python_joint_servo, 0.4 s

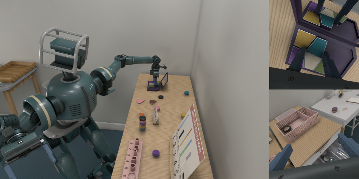R joints 3 63 48 141 -113 94 31, 376 -398 273, 88 -7 -46, -8 -100 0, 110. L joints 87 118 -93 66 -87 85 -13, 85 763 27, 0 1 -100, 65 -76 -1, 41. Torso joints 258. Base. Camera 908 -534 831, -55 67 -50, 78 63 -1
right.servo_j([0.049, 1.104, 0.845, 2.466, -1.965, 1.638, 0.548])
right.gripper.move(0.110)
left.servo_j([1.517, 2.066, -1.625, 1.147, -1.510, 1.483, -0.218])
left.gripper.move(0.041)
torso.move(0.258)
base.move(0.000, 0.000, 0.000)

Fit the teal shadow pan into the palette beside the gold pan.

left.servo_j([1.517, 2.065, -1.624, 1.143, -1.509, 1.484, -0.222])
left.gripper.move(0.056)
